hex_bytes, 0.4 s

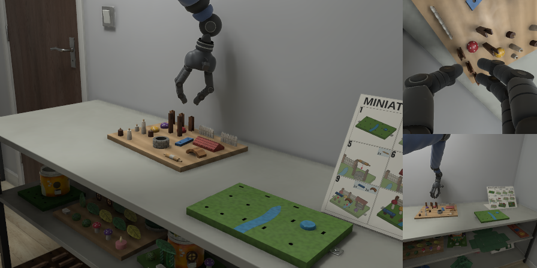R -31 336 1494, -24 97 9, -96 -22 -20, 24, tips 0 -24 177, 15 22 178, -15 22 178. Base. Camera 475, 1 30 95, 100 -2 0

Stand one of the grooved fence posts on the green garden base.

7DB7968947EE7F87E3D72800800800800800800800800800800800800
